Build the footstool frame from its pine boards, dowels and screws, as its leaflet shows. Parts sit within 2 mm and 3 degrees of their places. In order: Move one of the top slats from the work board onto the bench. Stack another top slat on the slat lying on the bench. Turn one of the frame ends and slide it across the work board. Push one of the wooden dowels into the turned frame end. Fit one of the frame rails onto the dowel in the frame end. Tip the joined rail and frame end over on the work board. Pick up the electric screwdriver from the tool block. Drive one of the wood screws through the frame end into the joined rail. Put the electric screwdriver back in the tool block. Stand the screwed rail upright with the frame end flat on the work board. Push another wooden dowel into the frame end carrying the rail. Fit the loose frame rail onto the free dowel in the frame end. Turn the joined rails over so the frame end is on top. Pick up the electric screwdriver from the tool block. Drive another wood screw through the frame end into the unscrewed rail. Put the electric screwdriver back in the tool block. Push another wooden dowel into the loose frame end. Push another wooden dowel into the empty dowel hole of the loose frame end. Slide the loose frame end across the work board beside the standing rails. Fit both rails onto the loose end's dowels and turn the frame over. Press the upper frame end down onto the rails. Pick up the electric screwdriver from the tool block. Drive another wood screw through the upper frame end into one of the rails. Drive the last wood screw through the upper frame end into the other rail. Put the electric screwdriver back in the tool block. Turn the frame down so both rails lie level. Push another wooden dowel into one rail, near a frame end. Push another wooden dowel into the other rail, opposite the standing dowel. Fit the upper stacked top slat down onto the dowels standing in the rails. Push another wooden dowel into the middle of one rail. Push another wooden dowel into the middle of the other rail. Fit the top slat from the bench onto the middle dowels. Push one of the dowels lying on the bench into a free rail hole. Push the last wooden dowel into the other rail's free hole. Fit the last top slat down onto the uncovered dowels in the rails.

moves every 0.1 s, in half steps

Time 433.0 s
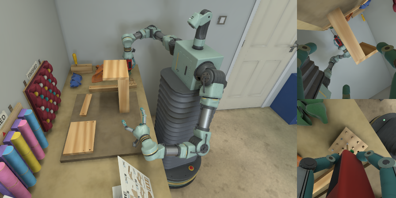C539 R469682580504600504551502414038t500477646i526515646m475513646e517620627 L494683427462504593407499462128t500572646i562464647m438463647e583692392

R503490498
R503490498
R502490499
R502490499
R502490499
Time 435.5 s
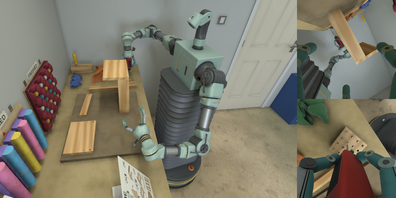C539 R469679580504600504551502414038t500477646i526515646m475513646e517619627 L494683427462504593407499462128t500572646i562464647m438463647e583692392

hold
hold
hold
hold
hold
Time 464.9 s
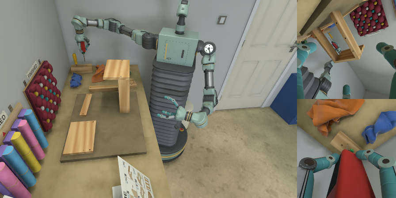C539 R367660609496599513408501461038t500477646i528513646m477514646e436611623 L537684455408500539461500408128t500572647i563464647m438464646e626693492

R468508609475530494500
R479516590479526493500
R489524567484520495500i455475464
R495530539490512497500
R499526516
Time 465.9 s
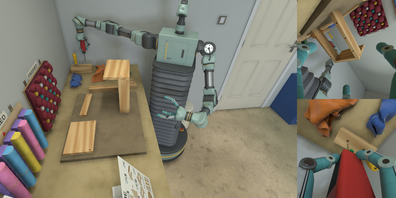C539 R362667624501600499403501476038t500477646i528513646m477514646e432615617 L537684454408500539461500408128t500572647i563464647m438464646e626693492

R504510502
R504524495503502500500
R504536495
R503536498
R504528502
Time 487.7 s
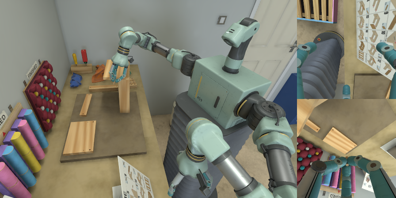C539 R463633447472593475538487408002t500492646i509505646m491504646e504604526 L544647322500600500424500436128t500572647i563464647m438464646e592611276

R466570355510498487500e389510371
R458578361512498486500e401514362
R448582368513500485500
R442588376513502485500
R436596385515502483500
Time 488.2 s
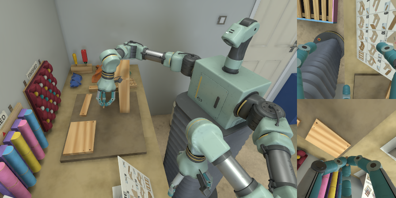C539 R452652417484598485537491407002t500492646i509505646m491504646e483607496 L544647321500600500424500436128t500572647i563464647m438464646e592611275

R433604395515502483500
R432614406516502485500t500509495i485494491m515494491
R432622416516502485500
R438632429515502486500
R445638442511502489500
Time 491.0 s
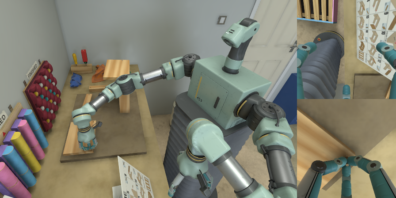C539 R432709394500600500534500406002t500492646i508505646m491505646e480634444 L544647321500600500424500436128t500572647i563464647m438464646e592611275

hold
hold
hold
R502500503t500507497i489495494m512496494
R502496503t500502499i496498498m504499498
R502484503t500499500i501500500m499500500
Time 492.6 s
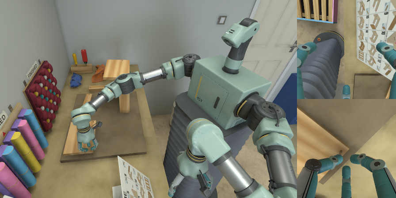C539 R434705390500600500534500406017t500483647i514509647m486508646e480632442 L544647321500600500424500436128t500572647i563464647m438464646e592611275

R504524505
R502526506
R502534506
R502538506t500498501
R504542505
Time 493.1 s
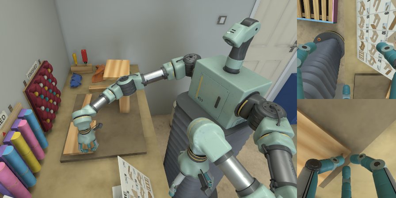C539 R433708391499600500534501406014t500487644i514509647m486508646e481634440 L545646321499600500424499436128t500572647i563464647m438464646e592611275

R504538502t500495503
Rt500493505
Rt500491506
Rt500490507
Rt500488507
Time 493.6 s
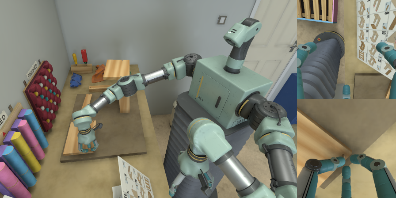C539 R433709391499600501534501406014t500488643i514509647m486508646e481634439 L545647321499600500424499436128t500572647i563464647m438464646e592611276

R506530498t500487508
R505514496t500487508
R506494495t500486508
R506470498
R503442508t500490504
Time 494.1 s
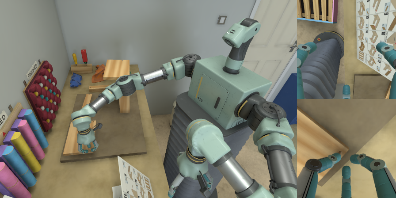C539 R433706389500600501534501406022t500476651i514509647m486508646e481633439 L544647321500600500424500435128t500572647i563464647m438464646e592611276

R500400530498500497500t500496501
R499368551498498497500t500506497
R499352574498496494500t500509496
R497352588499494493500
R493358599499496493500t500504498
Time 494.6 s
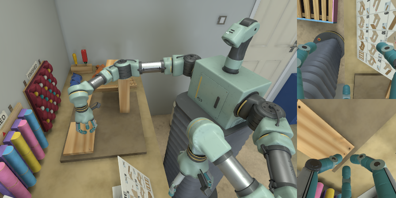C539 R433678402503600500537499407018t500482648i514509647m486508646e476617456 L545646322500600500424499436128t500572647i563464647m438464646e592611275

R489364607499496493500
R490370614
R493374622499496496500
R495380628
R495386633500498500500
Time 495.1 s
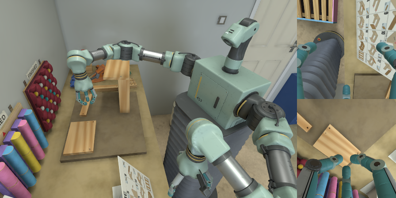C539 R430650428506600499539497408017t500483647i514509647m486508646e477600476 L544647321500600500424500436128t500572647i563464647m438464646e592611275

R494392636500500503500
R492398640499500506500
R493406645498502507500
R494414649499504508500
R496424655499506511500
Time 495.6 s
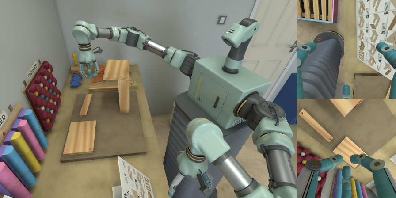C539 R428629460501600497538497407017t500483647i514509647m486508646e485588496 L544647321500600500424500436128t500572647i563464647m438464646e592611275

R500432660498506514500
R502444663497506515500
R505452666498508517500
R509464668498510517500
R512474668499510518500
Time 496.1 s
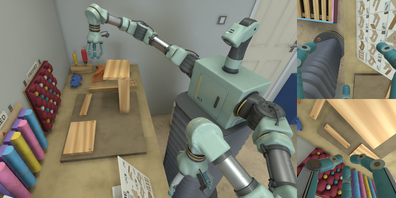C539 R428618497488599495532499405017t500483647i514509647m486508646e497585514 L544647322500600500424500436128t500572647i563464647m438464646e592611275

R520490669498510517500
R524502668498510517500
R535518665498508514500
R544532661501508512500
R556550651
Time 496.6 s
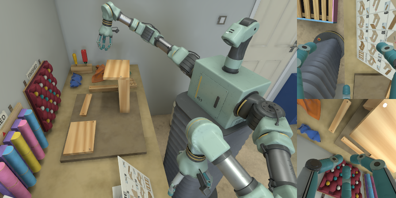C539 R433621530478597494527500404017t500483647i514509647m486508646e509593529 L544647322500600500424500436128t500572647i563464647m438464646e592611275

R565564639502504503500
R575580626502502499500
R584594612502500496500
R590606597504498492500
R594614582506496488500e565564535
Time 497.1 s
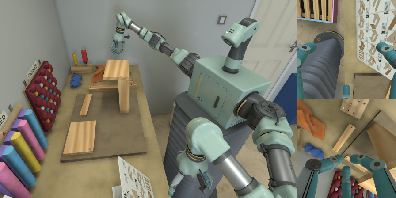C539 R450642560480598495526501403017t500483647i514509647m486508646e522609539 L544647322500600500424500436128t500572647i563464647m438464646e592611275

R595620570506494485500e574544534
R595624560505494484500e575526531
R594628553505494484500e571522526
R590632544503494485500e556536517
R584642536503494485500e543546510
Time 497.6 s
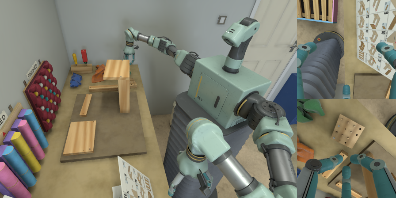C539 R469668572491600498530501405017t500483647i514509647m486508646e539617545 L544647322500600500424500436128t500572647i563464647m438464646e592611275

R575646528503494485500e531554501
R562644521503496488500e519556495
R547634514503496490500e509558488
R528608506
R514576502
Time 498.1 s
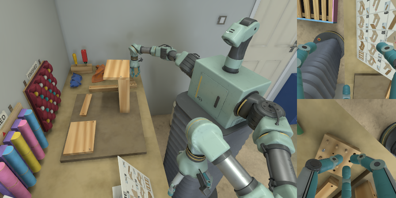C539 R482701577500600500534500406017t500483647i514509647m486508646e543630544 L544647322500600500424500436128t500572647i563464647m438464646e592611275

R506540498
hold
hold
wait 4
R503496498
hold
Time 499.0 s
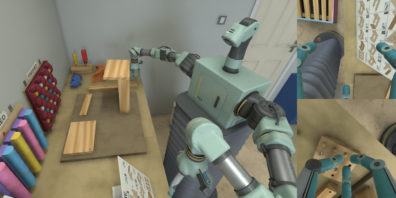C539 R482705577500600500534500406017t500483647i514509647m486508646e543632543 L544647322500600500424500436128t500572647i563464647m438464646e592611275

hold
hold
R502510499
R499526498
R496536498
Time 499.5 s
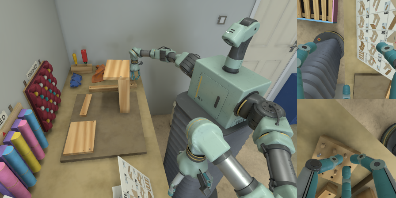C539 R482708576500600500534500406017t500483647i514509647m486508646e542633543 L544647322500600500424500436128t500572647i563464647m438464646e592611275

R496536498
R500532500
R504526499
R504514499
hold
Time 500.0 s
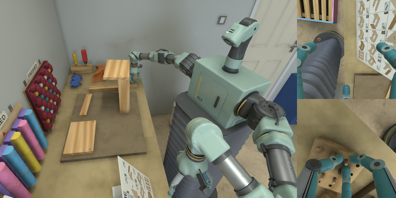C539 R481715576500600500534500406017t500483647i514509647m486508646e539637541 L544647322500600500424500436128t500572647i563464647m438464646e592611275

hold
hold
Rt500506500i495497500m503498501
hold
Rm504498500
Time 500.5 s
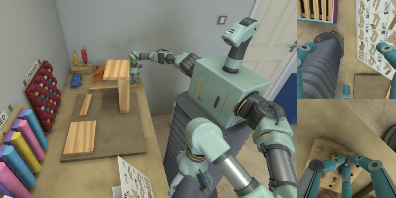C539 R481715576500600500534500406009t500488647i511507647m488507647e539637541 L544647322500600500424500436128t500572647i563464647m438464646e592611275

Rt500506500i495497500m505497500
Rt500506500i495497500m505497500
Rt500504500i495497500m505497500
Rt500503498i495497497m505497497
Rt500506495i491495493m509495493
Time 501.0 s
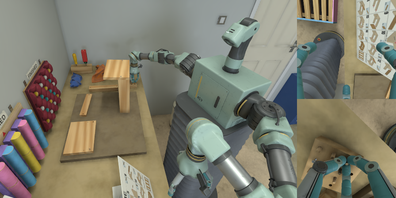C539 R481714576500600500534500406004t500491648i508505648m490505648e539636541 L544647322500600500424500436128t500572647i563464647m438464646e592611275

Rt500508494i489494492m511494492
Rt500508495i490494493
Rm510495494
R503496498
hold
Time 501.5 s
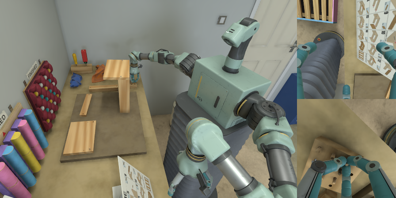C539 R481715576500600500534500406003t500491646i508505646m491505646e539637541 L544647322500600500424500436128t500572647i563464647m438464646e592611275

hold
hold
R503494500
R503490500t500510495i486493492m514493492
R504484499t500511494i485492491m515492491
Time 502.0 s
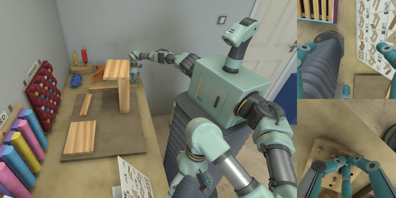C539 R481714576500600500534500406002t500491646i508505646m491505646e539636541 L544647322500600500424500436128t500572647i563464647m438464646e592611275

R503480498
R503476498
R502472499
R503472498
R504474499
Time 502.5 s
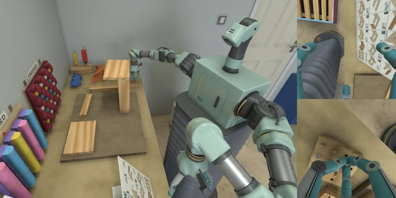C539 R481709576500600500534500406002t500492646i508505646m491505646e541634542 L544647322500600500424500436128t500572647i563464647m438464646e592611275

R504482499
hold
hold
hold
R498478497e502498499
R494454495500500503500
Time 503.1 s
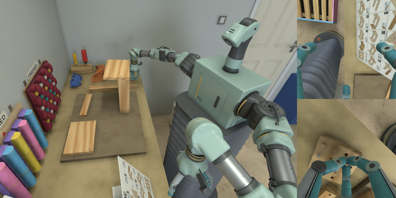C539 R481707576500600500534500406002t500492646i508505646m491505646e541633543 L544647322500600500424500436128t500572647i563464647m438464646e592611275

R481420489501502507500
R472398484500502510500
R459376473501504514500e504458512
R453364468501504514500e498458507
R447358465501506517500e491460505
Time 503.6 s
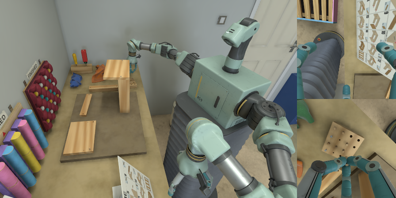C539 R474686572492600501531503405002t500492646i508505646m491505646e544625545 L544647322500600500424500436128t500572647i563464647m438464646e592611275

R445358462501504517500e478460502
R444362460501504517500
R443364456501502517500
R440366453501502517500
R441368447502502516500
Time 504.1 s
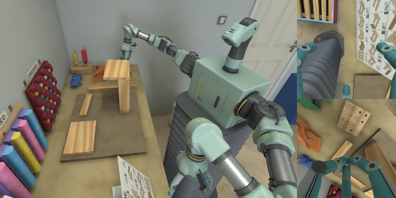C539 R460655564479598502528508404002t500492646i508505646m491505646e538616545 L544647322500600500424500436128t500572647i563464647m438464646e592611275

R438372439501502514500
R437376432501500514500
R435386419500498513500i485492490m516492490
R434396409500496510500
R435414393499494506500
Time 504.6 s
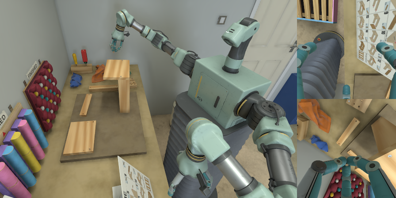C539 R445629548469595502528511404002t500492646i508505646m491505646e525606540 L544647322500600500424500436128t500572647i563464647m438464646e592611275

R436432382500492503500
R441454369499490498500
R445474360499490493500e425462442
R454494356497490487500e428464440
R460510354498492484500
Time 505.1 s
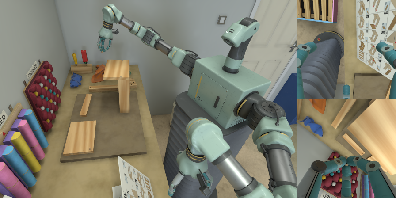C539 R431620519472596499534509407002t500492646i508505646m491505646e509598529 L544647322500600500424500436128t500572647i563464647m438464646e592611275

R469522352499494483500
R473532351499496483500
R480538354499498483500
R483542354499500483500
R488546355499502483500
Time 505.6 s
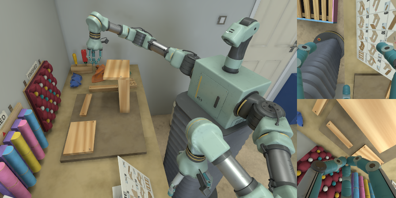C539 R425628487485599498538504407002t500492646i508505646m491505646e494596514 L544647322500600500424500436128t500572647i563464647m438464646e592611275

R490552356499502483500
R492558359501504484500
R494564365502504486500
R497568378501506489500
R500570399501504492500
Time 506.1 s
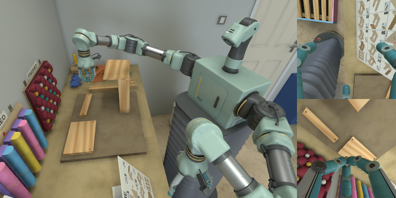C539 R423642456497600500535501406002t500492646i508505646m491505646e482600494 L544647321500600500424500436128t500572647i563464647m438464646e592611275

R501562433499504496500
R502550463499502498500
R503528488
hold
hold
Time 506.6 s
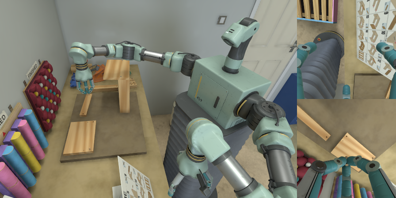C539 R423652447500600500534500406002t500492646i508505646m491505646e480606488 L544647322500600500424500436128t500572647i563464647m438464646e592611275

R503496500
hold
hold
Re498488491 Le498498501
Re498474494
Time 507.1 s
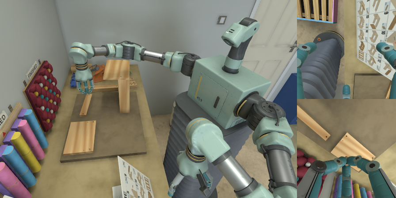C539 R423652447500600500534500406002t500492646i508505646m491505646e480605488 L544647321500600500424500436128t500572647i563464647m438464646e592611275

Rt500510495i485493491m516491490e498466494
Re502460496
Re498464491
Re500462490
Re501462489
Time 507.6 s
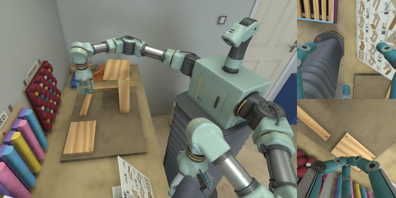C539 R423652447500600500534500406002t500492646i507505646m491505646e481597489 L544647321500600500424500436128t500572647i563464647m438464646e592610275

Re500464487
Re501462484
Re499464483
Re502458480
Re500462477
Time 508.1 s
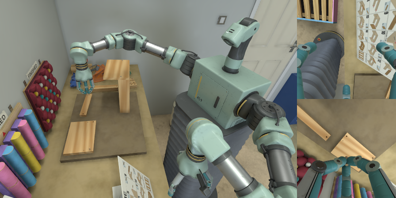C539 R423652447500600500534500406002t500492646i507505646m491505646e482589487 L544647322500600500424500436128t500572647i563464647m438464646e592611275

Re500462474
Re500462470
Re501462469
Re501468472
hold
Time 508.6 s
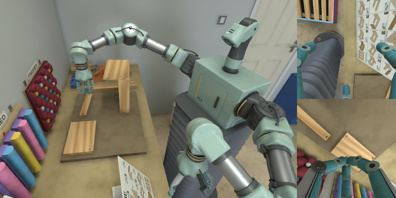C539 R423652447500600500534500406002t500492646i507505646m491505646e483579483 L544647321500600500424500436128t500572647i563464647m438464646e592611275

hold
hold
R504496499
R505488496500504500500
R508482491498508501500
R514492482495516504500e499512508
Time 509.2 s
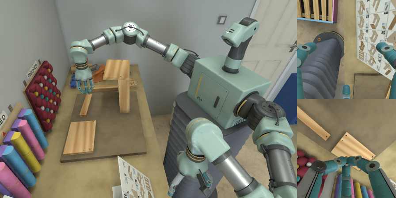C539 R423651446500600499531499405002t500492646i507505646m491505646e483578483 L544647321500600500424500436128t500572647i563464647m438464646e592611275

R519516475494520505500e498530520
R519556475494522505500e490560523
R515588481495518506500e483576518
R508620491498510504500e481584505
R502638503500498500500e480584490
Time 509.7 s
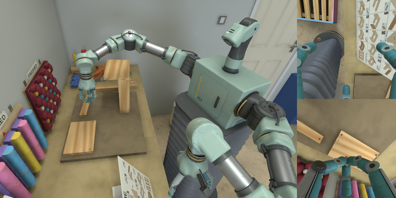C539 R426667442496600496519497402002t500492646i507505646m491505646e482589488 L544647321500600500424500436128t500572647i563464647m438464646e592611275

R497648515503488498500e478586474
R494648522505480496500e481584466
R492636526506478495500e482586461
R494622525506480495500e484582454
R495590516503486498500
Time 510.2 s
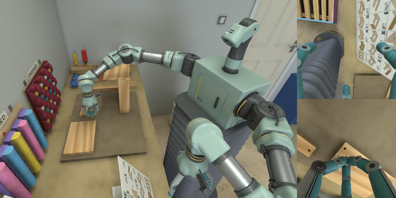C539 R424696446500600500531500405002t500492646i507505646m491505646e478607482 L544647321500600500424500436128t500572647i563464647m438464646e592611275

R499564508
R502534503
R503510500500500500500
hold
hold
